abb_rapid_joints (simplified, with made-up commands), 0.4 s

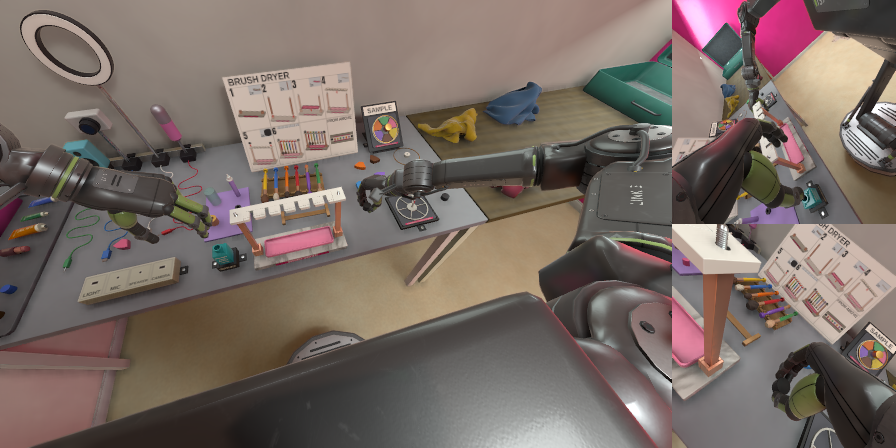R joints 86 60 -117 108 -135 31 -120, 482 -230 73, -2 11 -99, 96 29 1, 17, tips 15 32 124, 23 63 124, 6 64 125, -10 42 56, -22 42 51. L joints 75 66 -62 117 116 -78 -42, 365 196 282, 1 0 -100, 4 100 0, 70, tips 15 -4 124, 24 -89 125, 7 -90 125, -10 -40 66, -22 -39 59. Torso joints 447. Base. Head -16 56. Camera 90 -20 624, 53 -15 -83, -27 -96 0
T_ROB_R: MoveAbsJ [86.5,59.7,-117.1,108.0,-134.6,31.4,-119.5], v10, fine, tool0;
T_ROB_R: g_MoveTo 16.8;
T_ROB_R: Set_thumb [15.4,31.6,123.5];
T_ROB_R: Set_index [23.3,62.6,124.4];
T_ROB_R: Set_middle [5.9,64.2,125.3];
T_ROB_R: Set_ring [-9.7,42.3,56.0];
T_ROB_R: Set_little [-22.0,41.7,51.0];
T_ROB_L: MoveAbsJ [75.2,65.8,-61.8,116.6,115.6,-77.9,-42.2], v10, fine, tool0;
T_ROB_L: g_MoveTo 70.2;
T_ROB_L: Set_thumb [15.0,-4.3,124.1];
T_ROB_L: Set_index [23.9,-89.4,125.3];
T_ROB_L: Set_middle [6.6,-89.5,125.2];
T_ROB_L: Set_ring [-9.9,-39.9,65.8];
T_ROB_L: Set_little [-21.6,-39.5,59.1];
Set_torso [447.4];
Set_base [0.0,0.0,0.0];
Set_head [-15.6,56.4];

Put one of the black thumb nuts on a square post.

T_ROB_R: MoveAbsJ [92.7,48.7,-113.8,104.2,-123.2,36.8,-122.3], v300, fine, tool0;
T_ROB_R: g_MoveTo 2.1;
T_ROB_R: Set_thumb [15.4,46.4,118.7];
T_ROB_R: Set_index [22.6,56.8,122.5];
T_ROB_R: Set_middle [5.7,53.7,121.2];
T_ROB_R: Set_ring [-10.7,43.5,55.8];
T_ROB_R: Set_little [-21.4,41.1,51.1];
T_ROB_L: MoveAbsJ [75.3,65.8,-61.7,116.7,115.6,-77.9,-42.1], v10, fine, tool0;
T_ROB_L: g_MoveTo 70.3;
T_ROB_L: Set_thumb [15.0,-4.6,124.1];
T_ROB_L: Set_index [23.9,-90.0,125.3];
T_ROB_L: Set_middle [6.5,-90.1,125.3];
T_ROB_L: Set_ring [-9.9,-39.8,65.8];
T_ROB_L: Set_little [-21.7,-39.6,59.1];
Set_base [0.0,0.2,0.0];
